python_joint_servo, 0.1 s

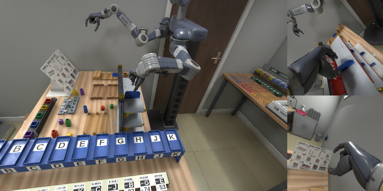R joints -34 85 38 61 -48 -70 6, 725 -79 1319, 40 8 -91, 90 -22 38, 36, tips 15 11 124, 23 82 126, 6 40 64, -10 40 66, -22 40 59. L joints 83 87 -67 54 117 -110 -113, 400 531 1167, 29 -2 -96, -1 100 -3, 40, tips 15 -20 125, 24 -75 126, 6 -75 125, -10 -40 66, -21 -39 59. Torso joints 682. Base. Camera 465 1178 1610, -15 -78 -61, -99 11 10
right.servo_j([-0.602, 1.484, 0.665, 1.067, -0.839, -1.227, 0.108])
right.gripper.move(0.036)
right.move_thumb(0.015, 0.011, 0.124)
right.move_index(0.023, 0.082, 0.126)
right.move_middle(0.006, 0.040, 0.064)
right.move_ring(-0.010, 0.040, 0.066)
right.move_little(-0.022, 0.040, 0.059)
left.servo_j([1.448, 1.513, -1.163, 0.934, 2.036, -1.916, -1.976])
left.gripper.move(0.040)
left.move_thumb(0.015, -0.020, 0.125)
left.move_index(0.024, -0.075, 0.126)
left.move_middle(0.006, -0.075, 0.125)
left.move_ring(-0.010, -0.040, 0.066)
left.move_little(-0.021, -0.039, 0.059)
torso.move(0.682)
base.move(0.000, 0.000, 0.000)

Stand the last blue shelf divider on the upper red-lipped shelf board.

right.gripper.move(0.035)
right.move_ring(-0.010, 0.040, 0.065)
right.move_little(-0.021, 0.039, 0.059)
left.gripper.move(0.086)
left.move_thumb(0.015, 0.007, 0.125)
left.move_index(0.024, -0.101, 0.126)
left.move_middle(0.006, -0.102, 0.125)
left.move_ring(-0.010, -0.040, 0.065)
left.move_little(-0.021, -0.039, 0.058)
